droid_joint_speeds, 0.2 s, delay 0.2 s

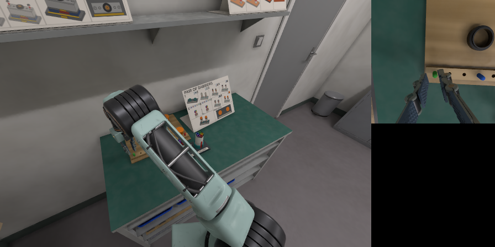R joints -47 56 -10 71 11 53 -8, 495 406 79, 0 1 -100, 67 -74 -1, 24. Torso joints 393. Base. Camera 2 129 734, 72 -5 -69, -7 -100 0

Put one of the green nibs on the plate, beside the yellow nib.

[0.03, 0.11, 0.02, -0.06, 0.00, -0.05, -0.01, 0.83, 0.000, 0.000, 0.000, 0.00]
